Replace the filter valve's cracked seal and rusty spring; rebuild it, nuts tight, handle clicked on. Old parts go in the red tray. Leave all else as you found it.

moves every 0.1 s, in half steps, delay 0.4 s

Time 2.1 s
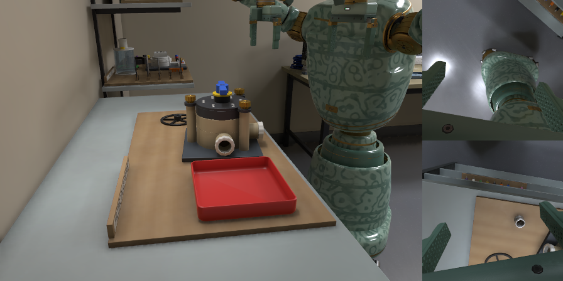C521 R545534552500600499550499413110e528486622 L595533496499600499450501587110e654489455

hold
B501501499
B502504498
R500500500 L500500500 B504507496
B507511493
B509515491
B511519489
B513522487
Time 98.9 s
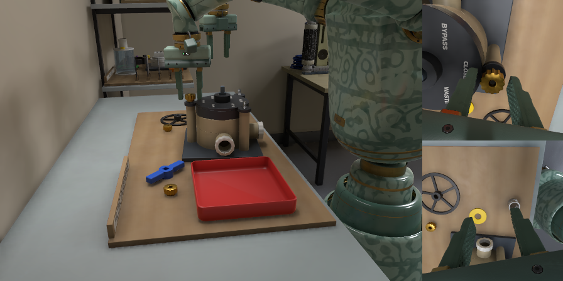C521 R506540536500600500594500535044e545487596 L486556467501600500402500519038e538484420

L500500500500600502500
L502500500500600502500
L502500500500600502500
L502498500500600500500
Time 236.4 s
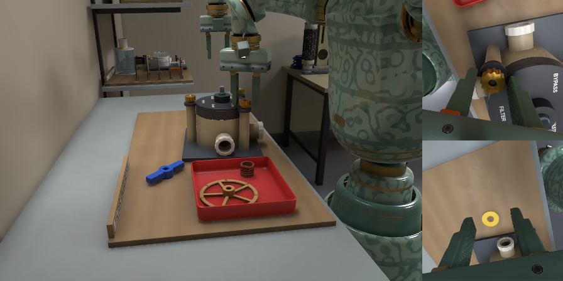C521 R506541536500600500600500501044e543495596 L519556452500600500408500538037e550466397

L502498500500568502500
L500498500502598502500
L500498500502608502500
L500498500502608502500
L498498500502608502500
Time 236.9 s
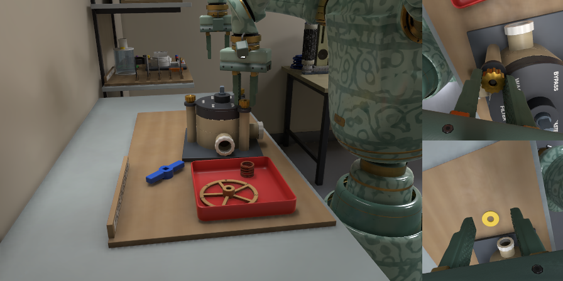C521 R506541536500600500600500501044e543495596 L520556452500600500411500545027e550467397

L498498502502608502500
L498498502504608501500
L498498502504608501500
L498498502504608501500
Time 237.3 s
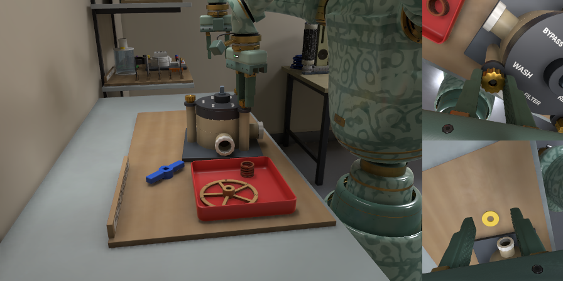C521 R506541536500600500600500501044e543495596 L520556452500600499468501595027e548475391

L499498504504608501500
L499498504504608501500
L499498504504610501500
L501498506504610499500
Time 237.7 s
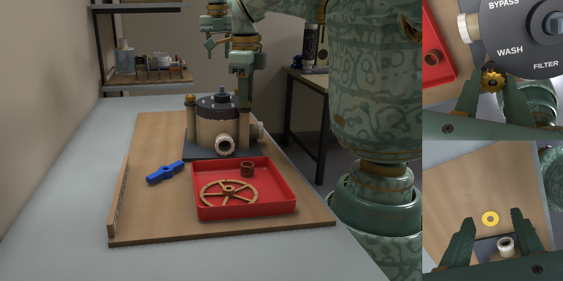C521 R506541536500600500600500501044e543495596 L520557451500600498547501588027e546484388

L501498506504608499500
L501498506504608499500
L501498506504608499500
L503498506504608499500
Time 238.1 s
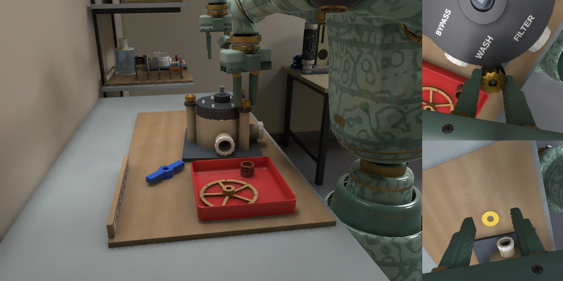C521 R506541536500600500600500501044e543495596 L519557451500600499597501525027e545492385

L503498506504608501500
L503498506504608501500
L503498504504608501500
L503498504504610501500
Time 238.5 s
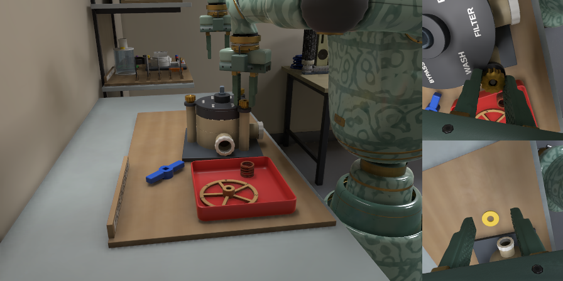C521 R506541536500600500600500501044e543495596 L519557451500600499578499438027e545502384

L503498504504610501500
L502498502504608501500e501544508
L502498502504608501500
L502498502504608499500
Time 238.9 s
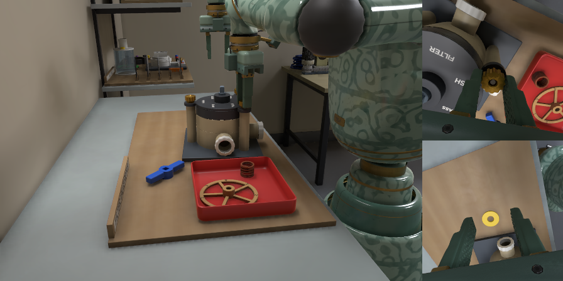C521 R506541536500600500600500501044e543495596 L519557452500600499518499402027e544508385

L502498500504608499500
L502498500504608499500e504544512
L502498500502584500500
L502498498502540500500
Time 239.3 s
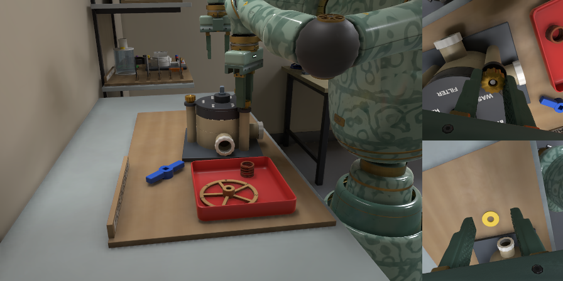C521 R506541536500600500600500501044e543495596 L519557452500600499440499420027e545516386

hold
L500498498
hold
L500498498500498500511
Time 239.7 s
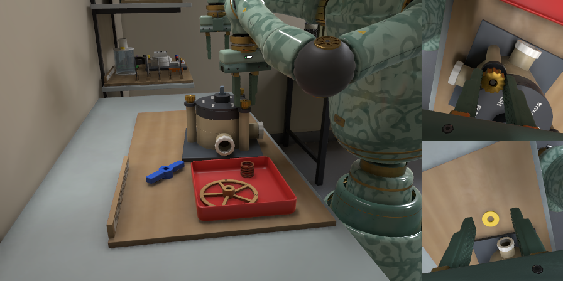C521 R506541536500600500600500501044e543495596 L519557452500600499401500486027e545525389

hold
hold
hold
L502498502500476500500
L502498502500432500500
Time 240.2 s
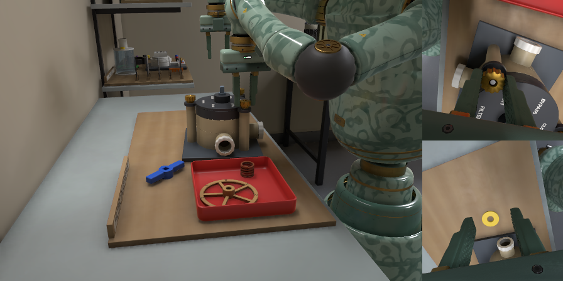C521 R506541536500600500600500501044e543495596 L519557452500600500401500488029e545525389

L502500500500402498500
L502500500500392498500e499464490
L502498500498392498500
L502498500498392498500
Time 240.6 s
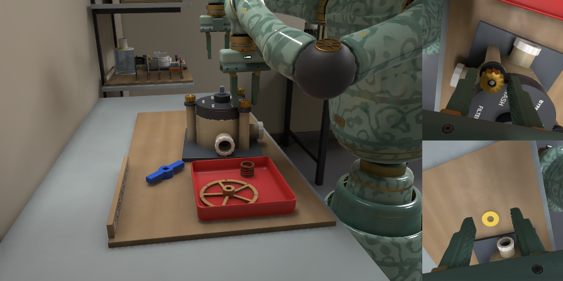C521 R506541536500600500600500501044e543495596 L519557452500600500402500480038e545524388

L500498500500392500500
L500498500500392500500e501468492
L502498500500392498500
L502498500500392498500
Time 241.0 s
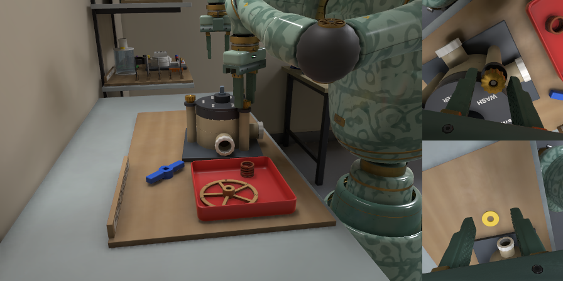C521 R506541536500600500600500501044e543495596 L519557452500600500444500417038e545516386

L502498500498392498500
L502498500498392498500
L500498502500392498500
L500500502500392498500
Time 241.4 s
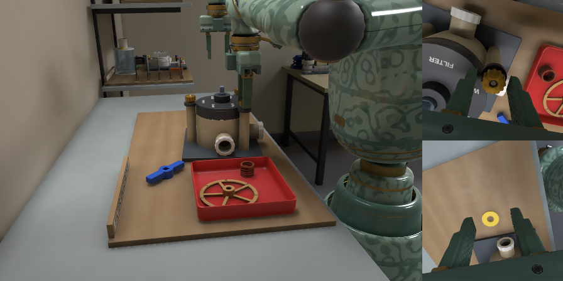C521 R506541536500600500600500501044e543495596 L519557452500600500523500403038e545508384

L502500500498392498500e502470502
L502498500498392498500
L502498500500392500500
L502498500500392500500
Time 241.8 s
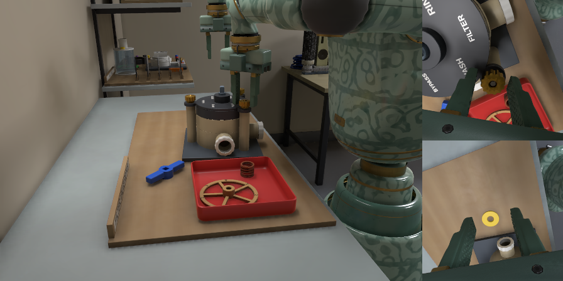C521 R506541536500600500600500501044e543495596 L519557452500600500587500451038e545499384

L502498500500392498500
L500498500498392498500
L500498500498392498500
L502500500500392498500
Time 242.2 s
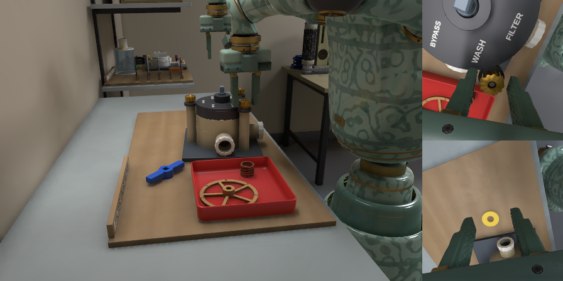C521 R506541536500600500600500501044e543495596 L519557452500600500595500530038e545492385

L502500500500390500500
L502498500500392500500
L502498502500392498500
L502498500500392498500
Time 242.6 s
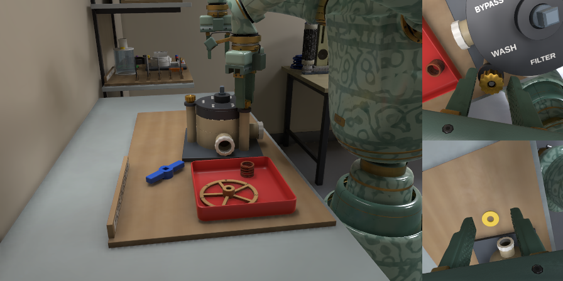C521 R506541536500600500600500501044e543495596 L519557452500600499543501590038e546483388

L500498500498392498500
L502498500498392498500
L502500500500416500500
L500500500500460500500
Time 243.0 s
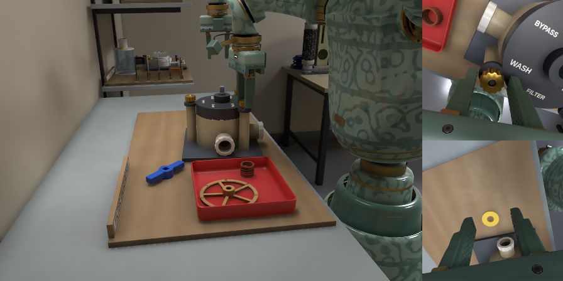C521 R506541536500600500600500501044e543495596 L520557452500600500463500593038e548475391

hold
hold
hold
L502498500500500500462
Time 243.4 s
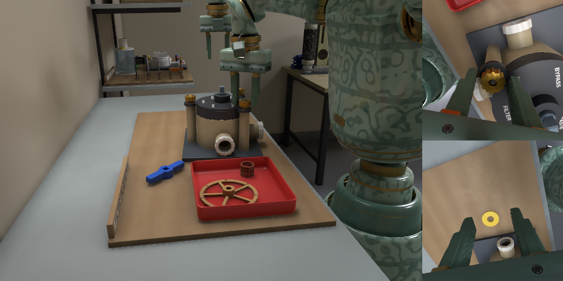C521 R506541536500600500600500501044e543495596 L520557452500600500408500539038e550466397

hold
hold
hold
L502498500500526502500
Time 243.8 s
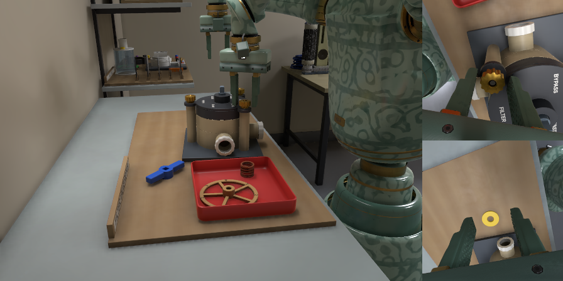C521 R506541536500600500600500501044e543495596 L519557452500600500408500538038e550466397

L502498500500570502500
L502498500502598502500
L500498500502606502500
L500498502502608502500
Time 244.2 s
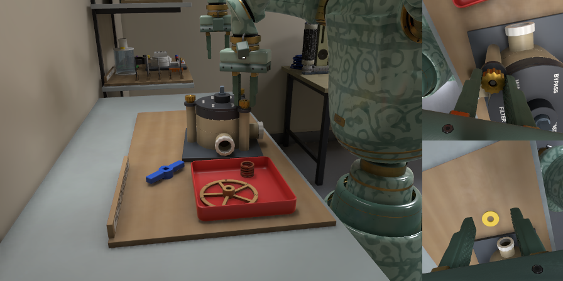C521 R506541536500600500600500501044e543495596 L519557452500600500409500540027e550466397

L500498502502608502500
L500498502504608501500
L498498502504608501500
L498498502504608501500
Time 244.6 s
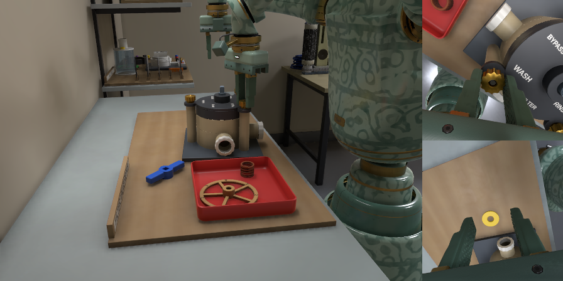C521 R506541536500600500600500501044e543495596 L520557452500600499468501595027e548475391

L498498502504608501500
L499498504504608501500
L501498504504608501500
L501498504504608501500
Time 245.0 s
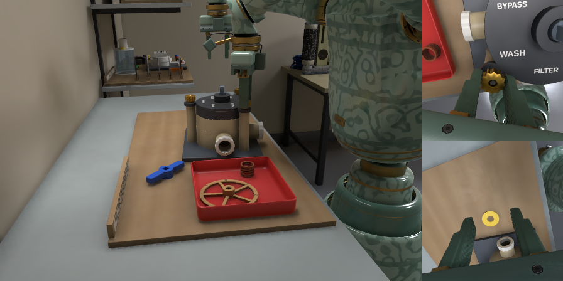C521 R506541536500600500600500501044e543495596 L520557451500600499538501592027e546482388

L501498504504608499500
L501498504504608499500
L501498504504610501500
L501498504502610502500
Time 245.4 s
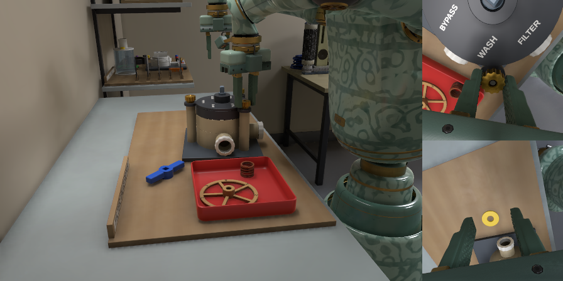C521 R506541536500600500600500501044e543495596 L520557451500600499594501535027e545490386

L501498504502608502500
L503498504502608502500
L503498504504608501500
L503498504504608501500
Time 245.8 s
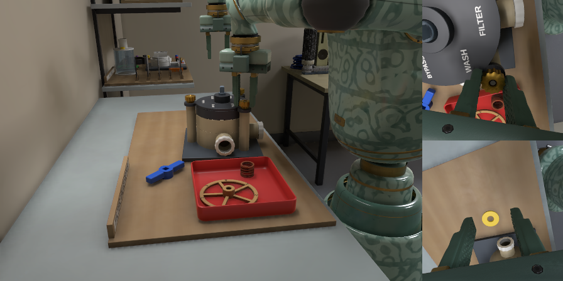C521 R506541536500600500600500501044e543495596 L519557451500600500589500455027e545499384

L503498504504608501500
L503498504504608501500e501546504
L502498502504608501500
L502498502504608501500
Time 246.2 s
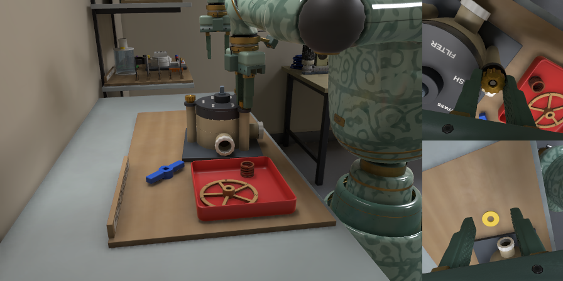C521 R505541536500600500600500501044e543495596 L519557452500600499518499402027e544508385

L502498502504610501500
L502498500504610501500
L502498500502608500500e506542511
L502498500502584500500
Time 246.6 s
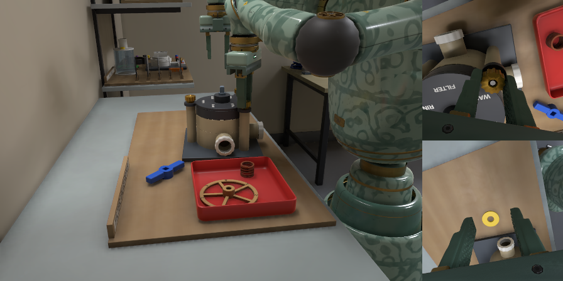C521 R505541536500600500600500501044e543495596 L519557452500600499449499414027e544514386

L500498500502540500500
hold
hold
L500498498500498500511
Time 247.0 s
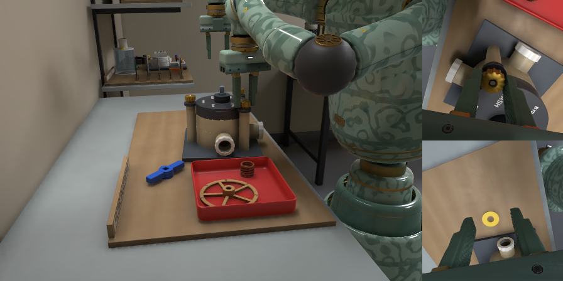C521 R506541536500600500600500501044e543495596 L519557452500600499403500478027e545523388

hold
hold
hold
L502498502500492500500
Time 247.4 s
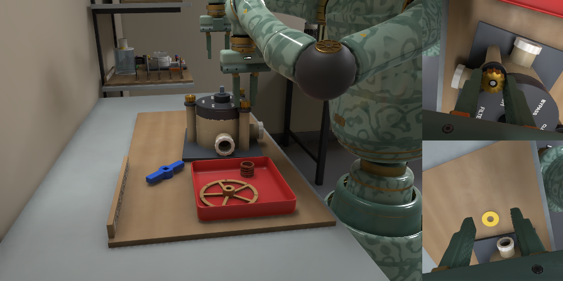C521 R506541536500600500600500501044e543495596 L519557452500600500401500488027e545525389

L502498502500456500500
L502500500500416498500
L502500500500396498500
L502498500498392498500e498468488
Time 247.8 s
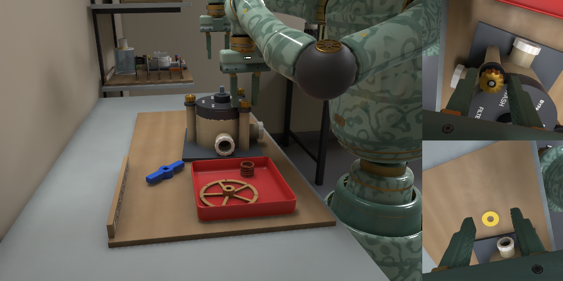C521 R506541536500600500600500501044e543495596 L519557452500600500401500486038e545525388

L502498500498392498500
L500498500500392500500
L500498500500394500500
L502498500500394498500
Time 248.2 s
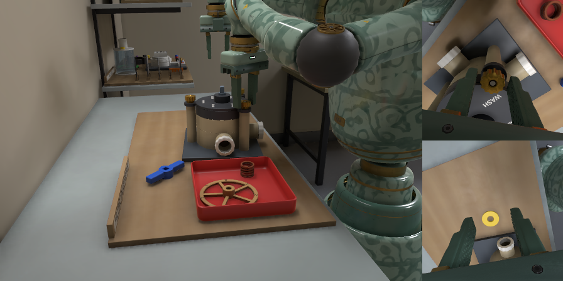C521 R506541536500600500600500501044e543495596 L519557452500600500435500424038e545517386

L502498500498392498500
L500498500498392498500
L500498502500394498500
L502500502500394500500e500472502
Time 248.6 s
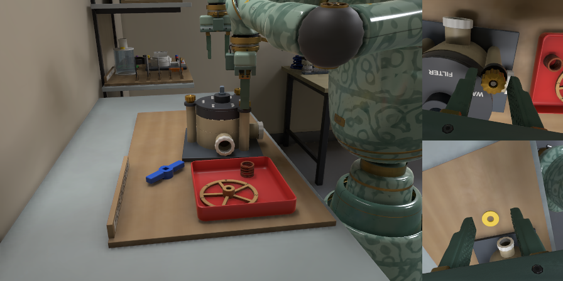C521 R506541536500600500600500501044e543495596 L519557452500600500501500400038e545511385

L502500500498392500500
L502498500500392498500
L502498500500394498500
L502498500500394498500
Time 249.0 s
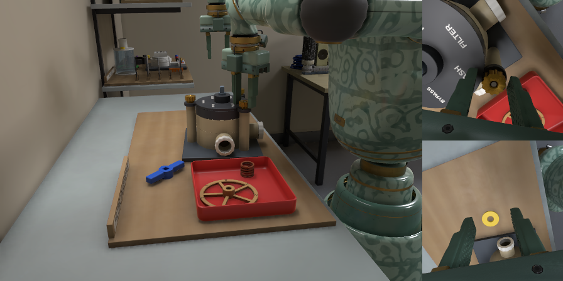C521 R506541536500600500600500501044e543495596 L519557452500600500573500432038e545502384

L500498500498394498500
L500498500498400498500
L502498500500438500500
L502498500500478500500
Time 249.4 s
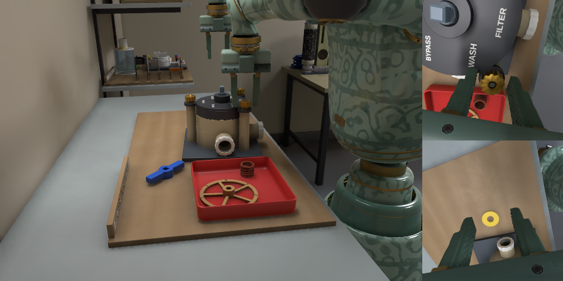C521 R506541536500600500600500501044e543495596 L519557452500600500599500517038e545493385

hold
hold
L502500500500502500462
L502500500
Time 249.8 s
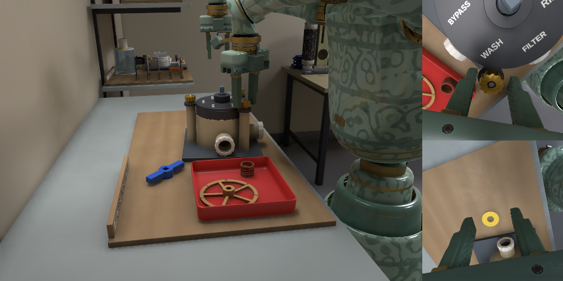C521 R506541536500600500600500501044e543495596 L519557452500600500579500561038e546488386

hold
L502498502
L502498502502506500500
L502498502502540500500
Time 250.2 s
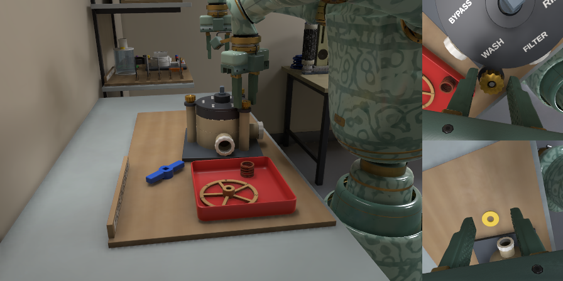C521 R506541536500600500600500501044e543495596 L519557452500600499580500561027e546488386

L502498502502578500500
L502498502502596502500
L502498502502600502500
L500498502502600502500
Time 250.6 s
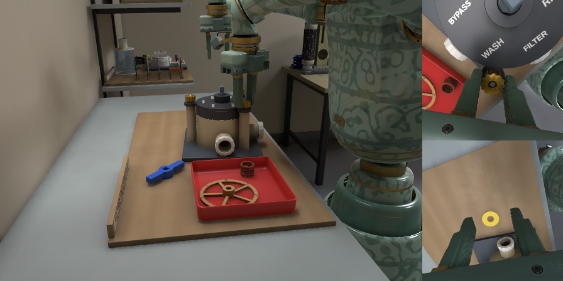C521 R506541536500600500600500501044e543495596 L519557452500600500587500550027e546489386

L500498502502600502500
L500498502502600502500
L500498502502600502500
L500498502502600502500
